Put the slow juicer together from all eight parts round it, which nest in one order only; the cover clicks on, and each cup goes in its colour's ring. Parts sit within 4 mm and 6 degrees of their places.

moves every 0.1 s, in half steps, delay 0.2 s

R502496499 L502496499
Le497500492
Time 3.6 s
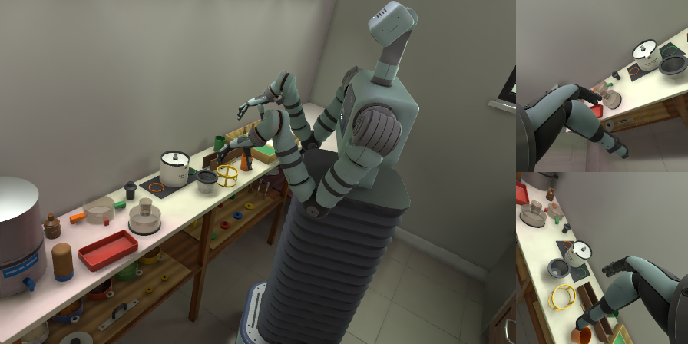C530 R521644592500600500401500515081t513490603i518589604m503590605e588658599 L510649508500600500599500485081t513510603i518411604m503411605e578659486

Le492502481
hold
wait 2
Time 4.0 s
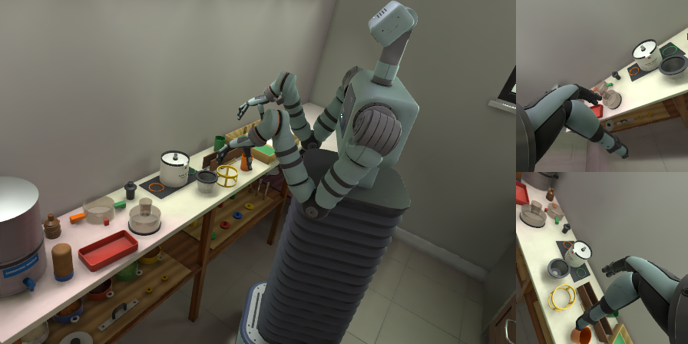C530 R521644592500600500401500515081t513490603i518589604m503590605e588657599 L509649508500600500599500485081t513510603i518411604m503411605e577659484

B500501500
L503498500 B503506500
B507513500
B511521500
B515530500
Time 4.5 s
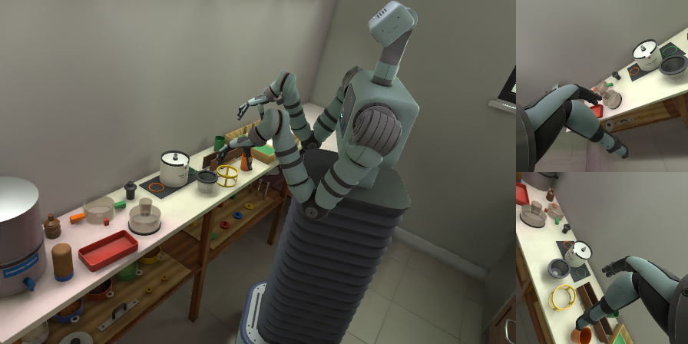C530 R521644592500600500401500515081t513490603i518589604m503590605e587657598 L509649508500600500599500485081t513510603i518411604m503411605e576659483

B519538500
B523544500
R499498496 B526549500
B528553500
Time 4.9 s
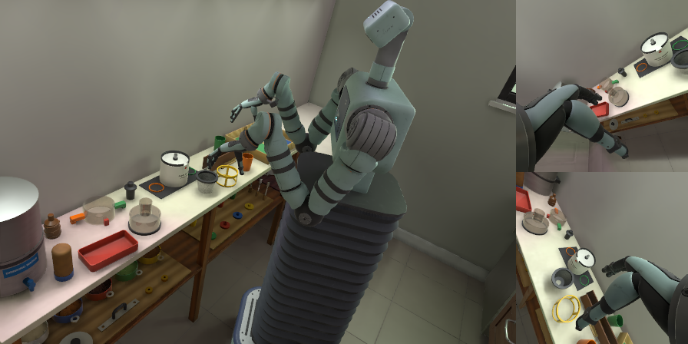C530 R513644580500600500401500515081t513490603i518589604m503590605e579657586 L501649497500600500599500485081t513510603i518411604m503411605e568659471

B529556500
B530559500
B531560500
B531560500
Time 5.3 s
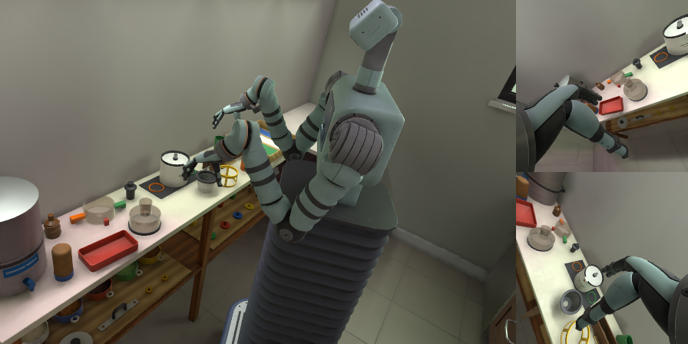C530 R497644559500600500401500515081t513490603i518589604m503590605e564657566 L485649475500600500599500485081t513510603i518411604m503411605e552659450

B530559500
B529556500
B527552500
B525548499
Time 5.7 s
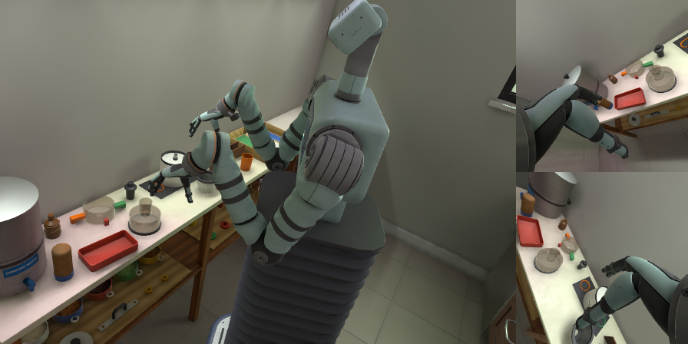C530 R479644534500600500401500515081t513490603i518589604m503590605e546657541 L468649451500600500599500485081t513510603i518411604m503411605e535659426

B522542499
B518535500
B514528500
B510520500
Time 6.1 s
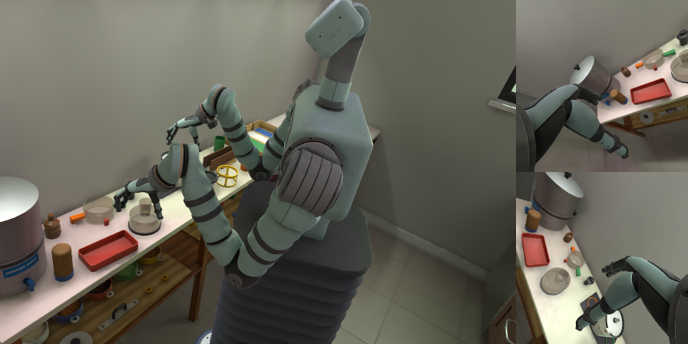C530 R465644515500600500401500515081t513490603i518589604m503590605e532658522 L453649431500600500599500485081t513510603i518411604m503411605e521659407

B506512500
hold
hold
hold
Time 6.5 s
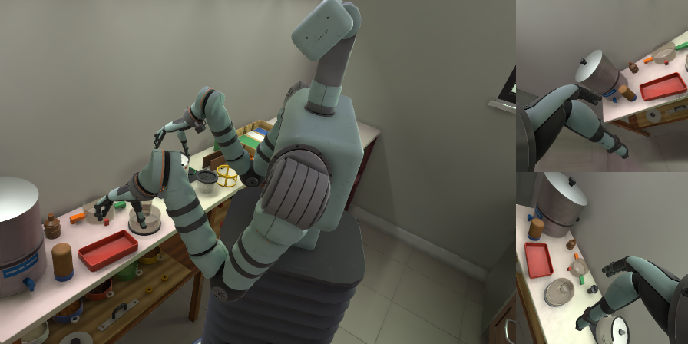C530 R459644506500600500401500515081t513490603i518589604m503590605e526658513 L447649422500600500599500485081t513510603i518411604m503411605e515659398

hold
hold
hold
hold
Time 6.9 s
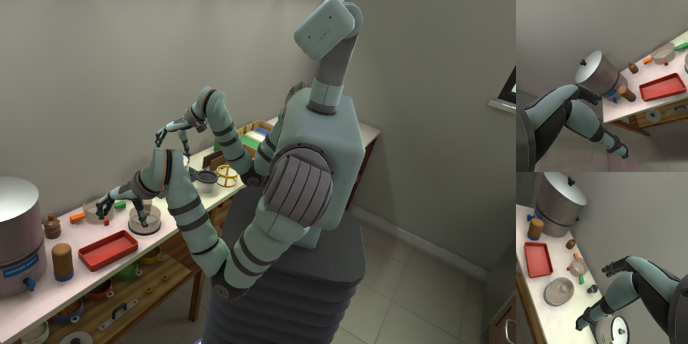C530 R460644507500600500401500515081t513490603i518589604m503590605e526657513 L448649423500600500599500485081t513510603i518411604m503411605e515659398

hold
hold
hold
Re500498513
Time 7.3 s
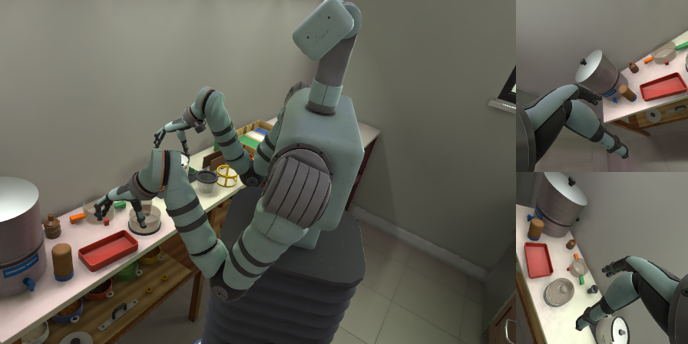C530 R459644506500600500401500515081t513490603i518589604m503590605e526657513 L448649423500600500599500485081t513510603i518411604m503411605e515659398

Re500490551
Re499478588
Re497466605
Re495456606
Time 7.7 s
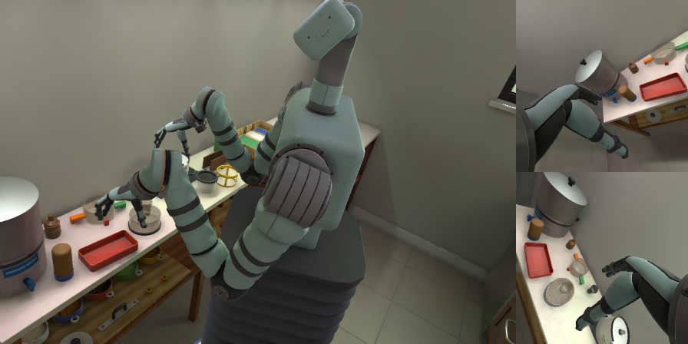C530 R459644507500600500401500515081t513490603i518589604m503590605e526657518 L448649423500600500599500485081t513510603i518411604m503411605e515659398

Re493444603
Re490434597
Re489428588
Re488424578
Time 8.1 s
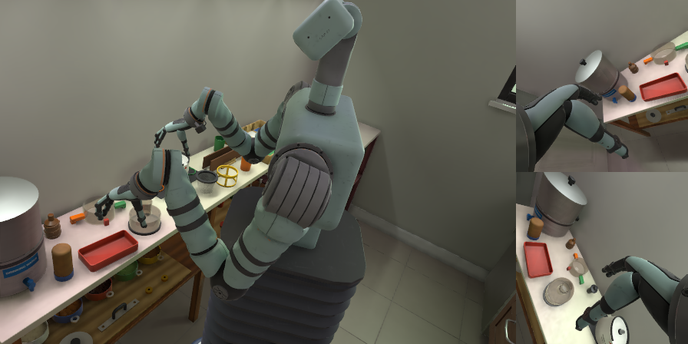C530 R459644507500600501401500515081t513490603i518589604m503590605e525647541 L448649423500600500599500485081t513510603i518411604m503411605e515659398

Re491444550
hold
hold
hold
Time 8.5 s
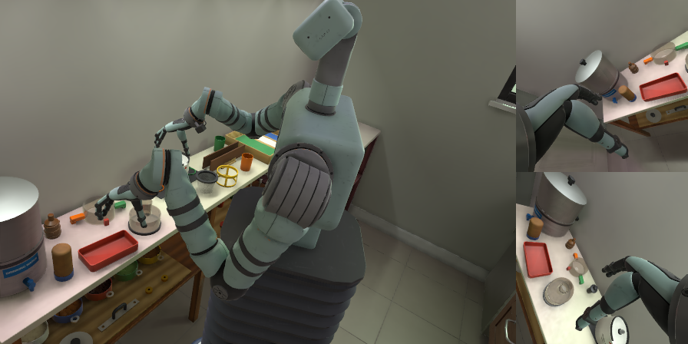C530 R459644507500600501401500515081t513490603i518589604m503590605e522633557 L448649423500600500599500485081t513510603i518411604m503411605e515659398

R502500499e499498506 L502500499
R502510499e496494514 L502510499e489514480
R502522499e492500519 L502524499e481526467
R500532497e491510520 L500534497e481538469
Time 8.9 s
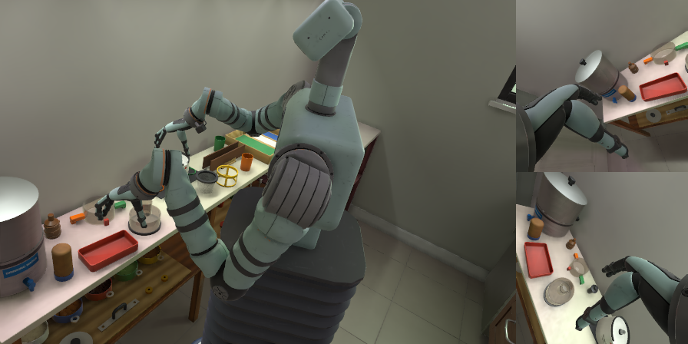C530 R459645507500600500401500515081t513490603i518589604m503590605e522632558 L448649423500600500599500485081t513510603i518411604m503411605e515659398

R500542497e491518517 L500542497e482544471
R502550499e495524517 L500550497e483544462
R502546499e494526515 L503548498e485542468
R502538499500500500500e490526513 L503540498e485542481
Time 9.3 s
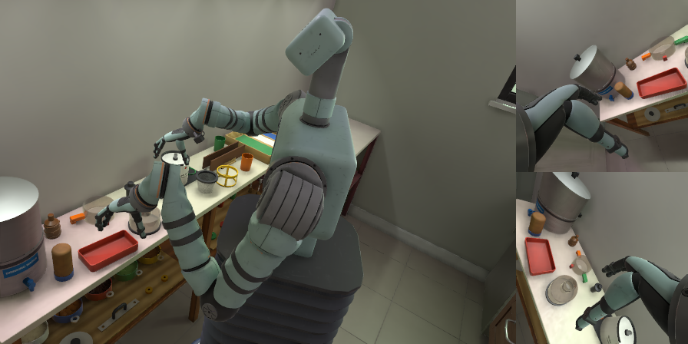C530 R459654507500600500401500515081t513490603i518589604m503590605e521634562 L447659423500600500599500485081t513510603i518411604m503411605e511667390

R502536499e489526512 L502536499e484542490
R502538499e490528510 L502538499e485542491
R502542499e490530510 L502542499e487542487
R502540499e490530510 L502542499e489544493
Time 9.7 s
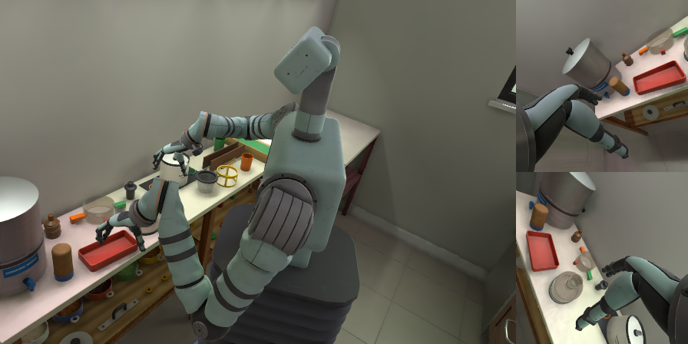C530 R459664507500600500401500515081t513490603i518589604m503590605e519640564 L448669423500600500599500485081t513510603i518411604m503411605e508676384

R502536499e487528510 L502538499e492546503
R503540498e487528510 L502540499500500497500e495546507
R502540499499500498500e489530509 L502538499e497546510
R500538500500500497500e488532507 L503534498500500500500e499546511
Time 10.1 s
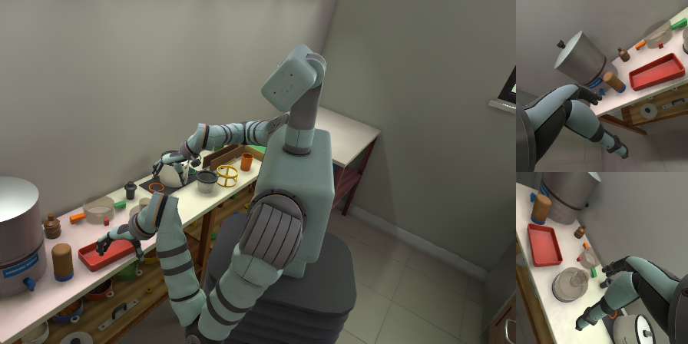C530 R459674507500600500401500515081t513490603i518589604m503590605e517647567 L447679423501600500599499485081t513510603i518411604m503411605e506686383

R500546500500500497500e488542504 L503536498e499546508
R499554498499500496500e491550502 L502538499e497546510
R499556498499500496500e490550500 L502534499e497546515
R499546498499500496500e487544503 L502526499e497546528
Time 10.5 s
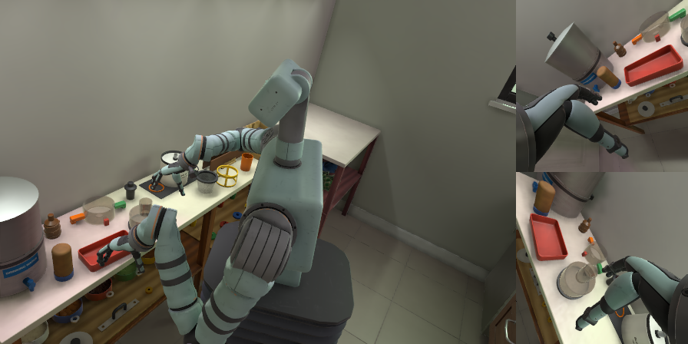C530 R459685507502600500401502515081t513490603i518589604m503590605e515655568 L448688423501600500599499485081t513510603i518411604m503411605e506697385

R500528500e485532504 L502516499500500503500e499538537
R502510499e491516502 Le500520523
R503500498e497504500 L504496499
Re500500497 Le498496491
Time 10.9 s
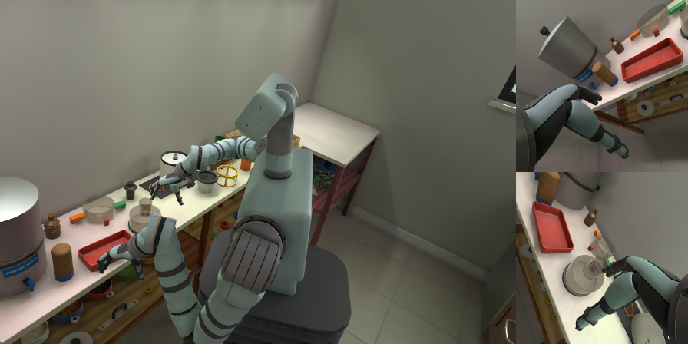C530 R458694507505600499401505515081t513490603i518589604m503590605e512664569 L447693423500600500599500485081t513510603i518411604m503411605e505707391

hold
hold
hold
Rt500498499i500503498m500501499
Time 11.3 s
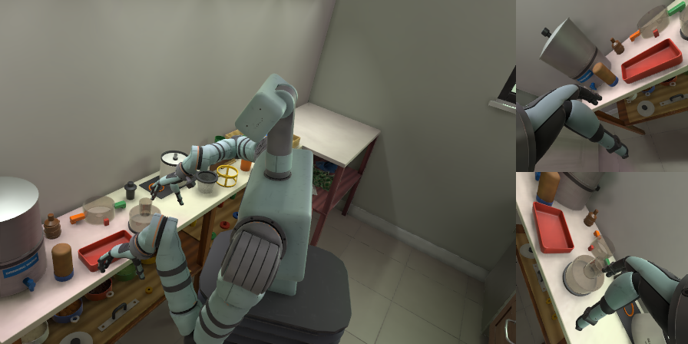C530 R459693507505600499401505515081t513490603i518589604m503590605e512664569 L448692423500600500599500485081t513510603i518411604m503411605e505707392

Rt500491496i500510495m500507497
Rt499485492i500517490m500514492
Rt498483488i500518487m500515490
Rt500486489i500513490m500514489
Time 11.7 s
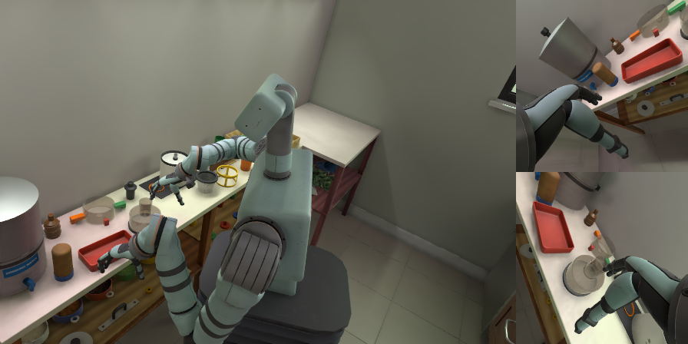C530 R458694507505600499401505515081t513485601i518594602m503593604e512664569 L448693423500600500599500485081t513510603i518411604m503411605e505707392

Rm500510492
hold
hold
R489490499t500502501i500496503m500497502
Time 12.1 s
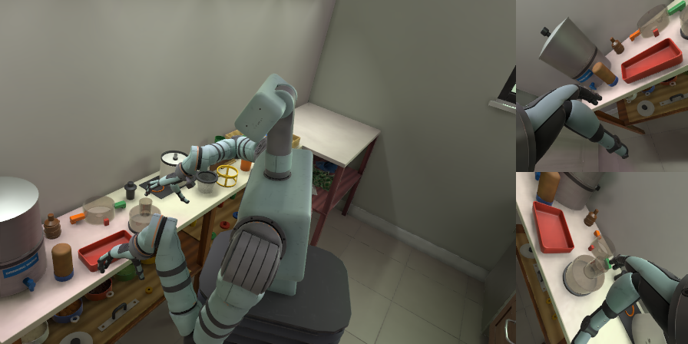C530 R458694507505600499401505515081t512470590i518609591m503608593e512664569 L448693423500600500599500485081t513510603i518411604m503411605e505707392

R473482498t500505504i500493505m500495504
R449478500500498500500i500493505m500495504
R424478501501496502500i500495504m500495504
R409484501501496502500t500502502m500496503
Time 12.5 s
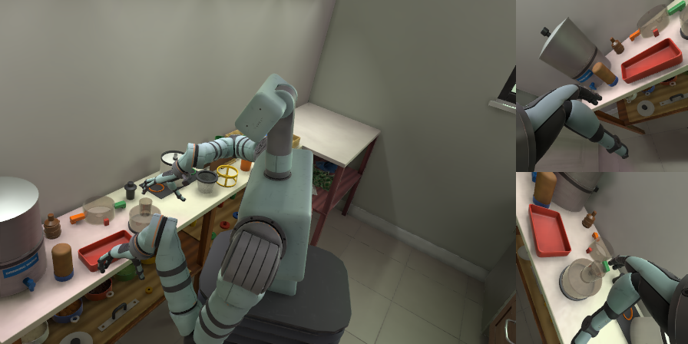C530 R455692507505600499401505515081t512470591i518607593m503608593e510663569 L448693423500600500599500485081t513510603i518411604m503411605e505707392

R402492502500496503500e454516465
R399500501501494504500t500502501
R402510502502494506500t500501500i500498500
R404522502502496506500t500505503i500494502m500497501
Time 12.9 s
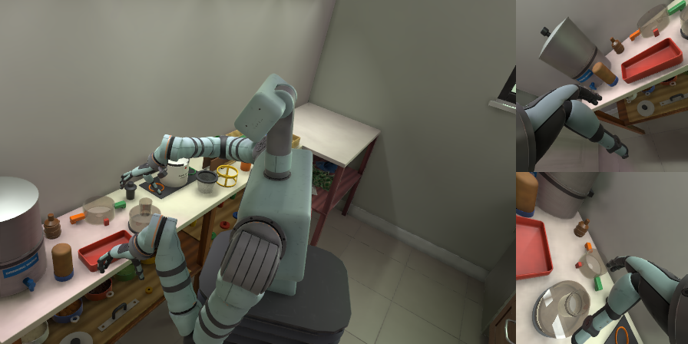C530 R433689508505600499401505511081t513474594i518602596m503603597e500664563 L448693423500600500599500485081t513510603i518411604m503411605e505707392

R407532502499496506500t500501501i500500499m501500500
R416546500499494506500t500504503i500497502m500498501
R429554500t501511505i500492503m500495501
R453548502501498504500t501516507i500488505m500493502
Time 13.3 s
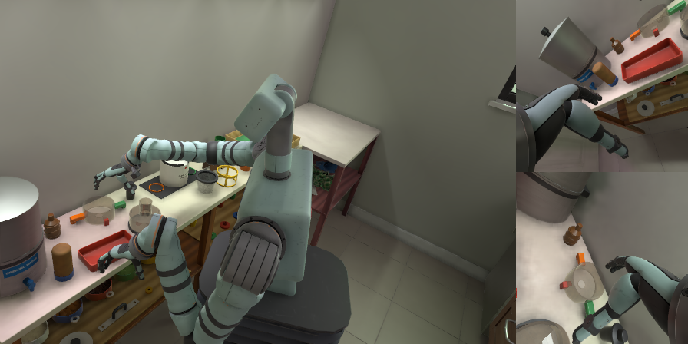C530 R412695508503600500400503508081t513477596i518599597m504601598e491667554 L448693423500600500599500485081t513510603i518411604m503411605e505707392

R476536502501498504500t500496498i500505498m500502499
R490522500
R497508500
Rt500495497
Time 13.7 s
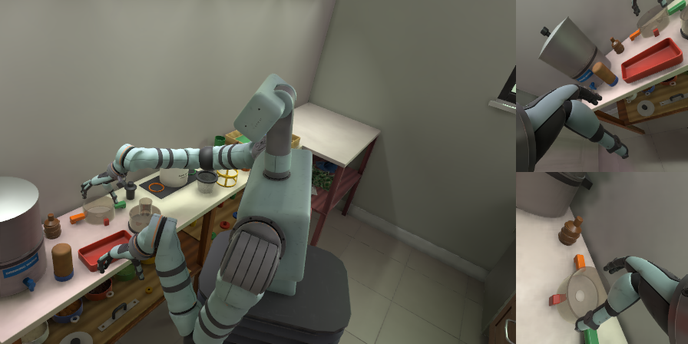C530 R402705509501600500400501505081t513485600i518595599m504598598e487670548 L448693423500600500599500485081t513510603i518411604m503411605e505707392

R502498499m500501500
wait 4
R503494498
hold
hold
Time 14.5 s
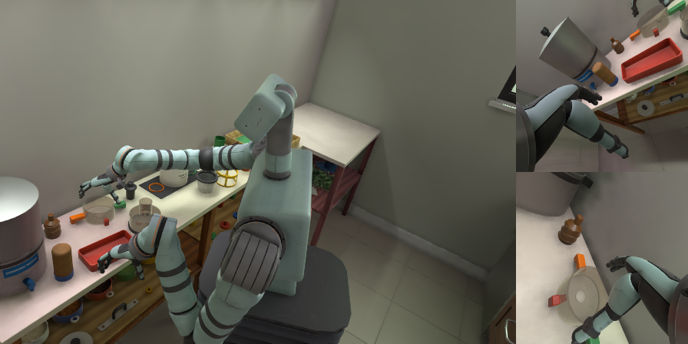C530 R402706509501600500400501505081t513477596i518602597m504602597e487671548 L448693423500600500599500485081t513510603i518411604m503411605e505707392

hold
R500502500
R496508501
R496518501501500502500
R498522501
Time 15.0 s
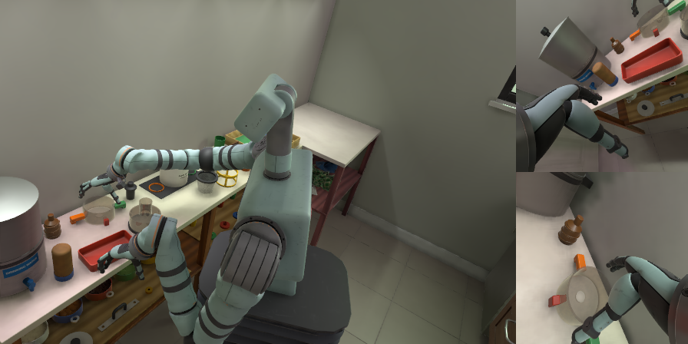C530 R402706509501600500400501505081t513477596i518602596m504602597e487671547 L448693423500600500599500485081t513510603i518411604m503411605e505707392

R500520500
R502514499
hold
R502500499
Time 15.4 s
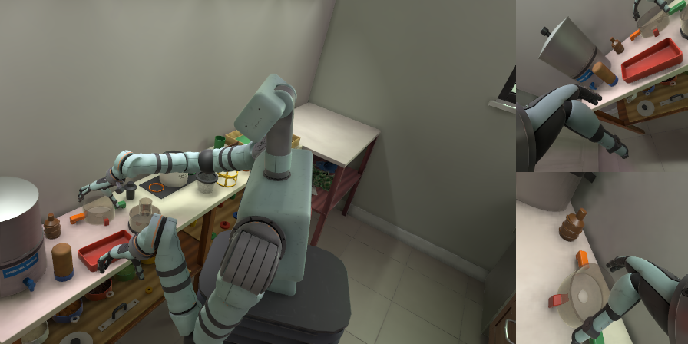C530 R401711509500600500400500505081t513477596i518602596m504602597e488672546 L448693423500600500599500485081t513510603i518411604m503411605e505707392

Rt500502502i500496503m500497502
Rt500505503i500494504m500495503
Ri500493504m500495503
Ri500493504m500495503
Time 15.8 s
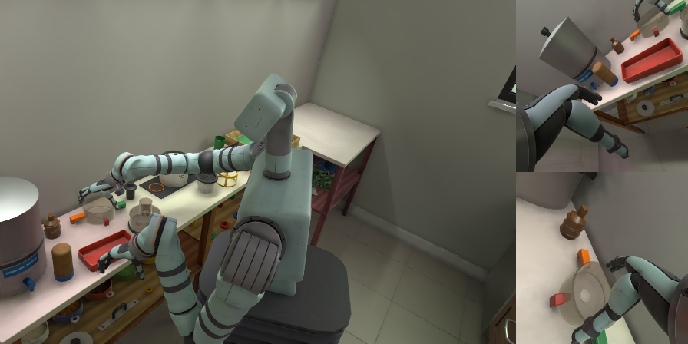C530 R401712509500600500400500505081t513477596i518602597m504602598e488673546 L448693423500600500599500485081t513510603i518411604m503411605e505707392

Rt500502501i500499500m500496503
Rt500498499m500496503
Rt500497498m500496503
Rm500495503
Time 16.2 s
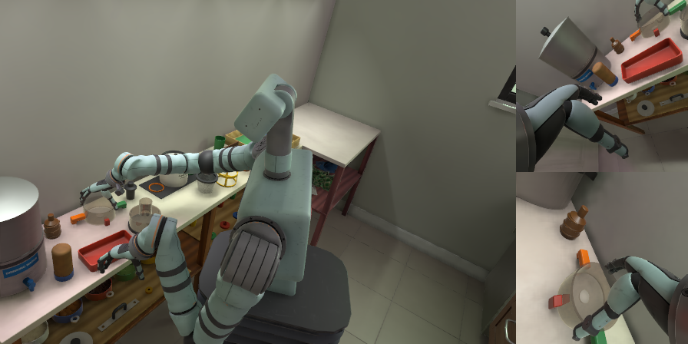C530 R401712509500600500400500505081t513481598i518596601m504596602e488673546 L448693423500600500599500485081t513510603i518411604m503411605e505707392

Rt500502501m500499500
Rt500507504i500497502m500498500
Rt500512505i500493502m500497499
Rt500512505i500492503m500495501
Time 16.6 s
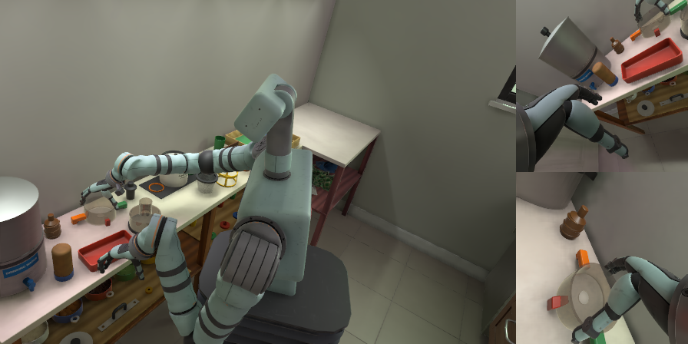C530 R401712509500600500400500505081t513478597i518596600m504593604e488673546 L448693423500600500599500485081t513510603i518411604m503411605e505707392

Ri500492503m500492502
Rt500511504
hold
R504492499
R503484500
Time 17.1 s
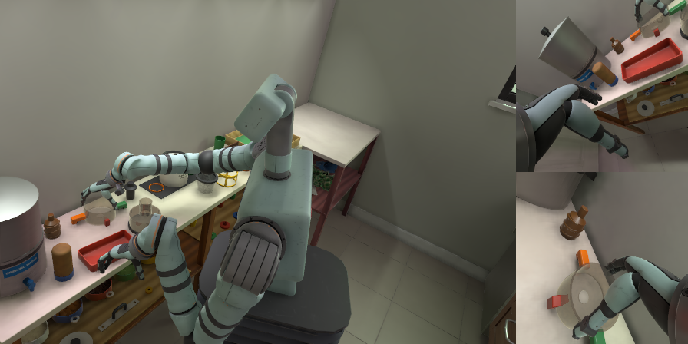C530 R401712509500600500400500505081t513481599i518593601m503592604e488673546 L448693423500600500599500485081t513510603i518411604m503411605e505707392

R502472499
R502462499t499509502m500492501
R502462499
R502468499
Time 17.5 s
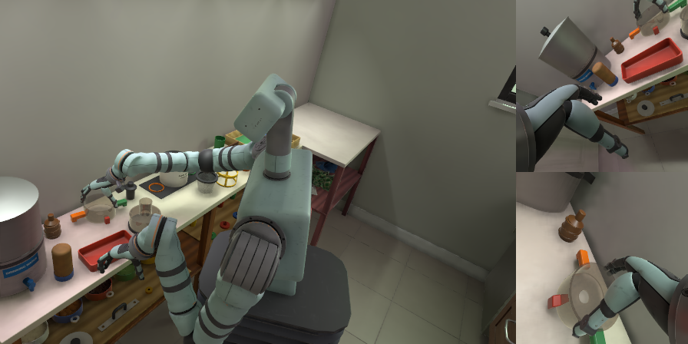C530 R401708509500600500400500505081t514482600i518594601m503593604e488672547 L448693423500600500599500485081t513510603i518411604m503411605e505707392

R502480499
Rt498507502i499491503m501490502
hold
hold
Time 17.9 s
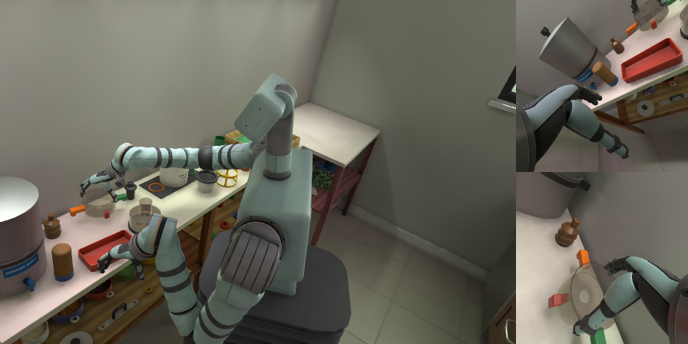C530 R401703509500600501400500505081t514484600i518595601m503594604e487670547 L448693423500600500599500485081t513510603i518411604m503411605e505707392

R504482502
R509466508
R522448528500496500500t497506502
R536436548500494500500
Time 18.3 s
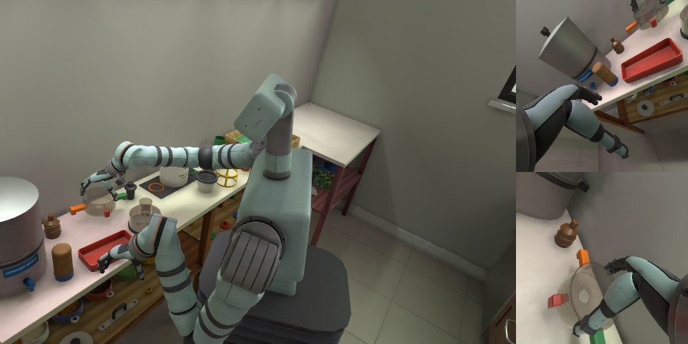C530 R401702509500600500400500505081t514483600i518594601m504593604e487669548 L448693423500600500599500485081t513510603i518411604m503411605e505707392

R545436564500492500500
R553442573500492500500
R557448578500492500500
R558454579499492498500
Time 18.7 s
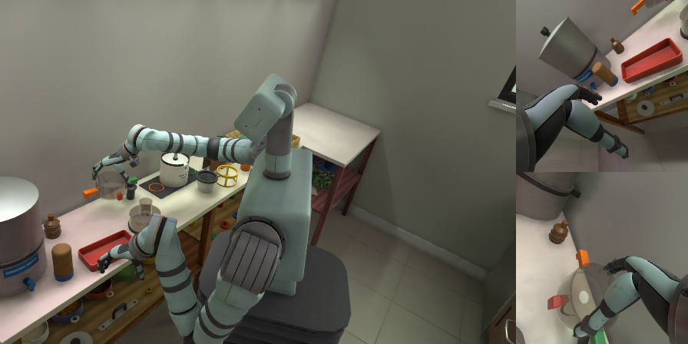C530 R408690519500600500400500501081t512482600i518593601m504593604e492664558 L448693423500600500599500485081t513510603i518411604m503411605e505707392

R559458581500492497500
R560462582502490499500
R562466584500490500500
R562468584500492500500t500508502
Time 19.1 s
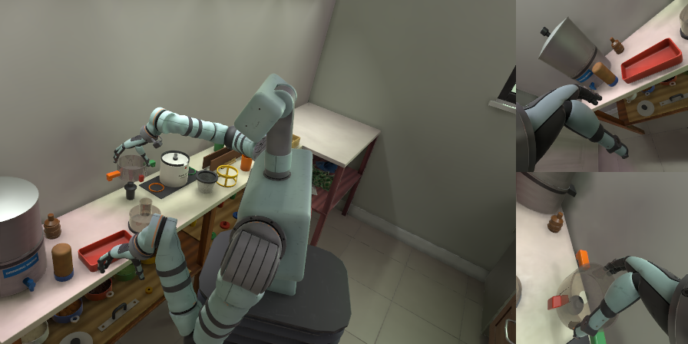C530 R422680538500600500400500494081t512482600i518593602m504593604e507656571 L448693423500600500599500485081t513510603i518411604m503411605e505707392

R562472584502492499500e576468524
R562478584500492497500
R563484585499492498500
R561488587500492500500
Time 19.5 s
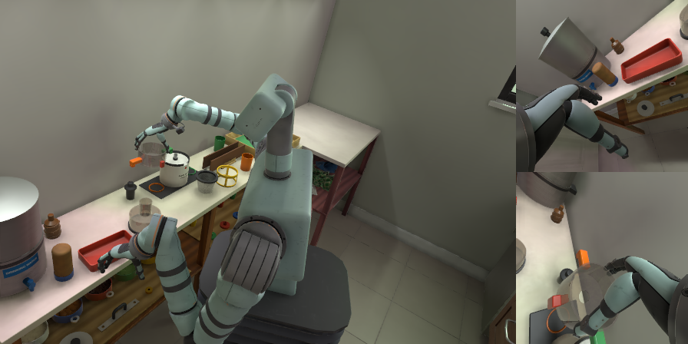C530 R435674557500600500401500487081t513483600i518594601m504593604e525647578 L448693423500600500599500485081t513510603i518411604m503411605e505707392

R559496581502492499500e557502501
R553506570502494499500
R537510550
R522510528
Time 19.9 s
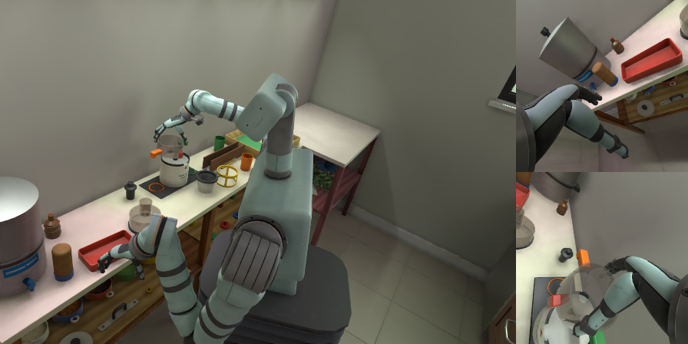C530 R446673573500600500402500482081t513483600i518594601m504593604e540644580 L448693423500600500599500485081t513510603i518411604m503411605e505707391

R512506511
R505500503
hold
hold
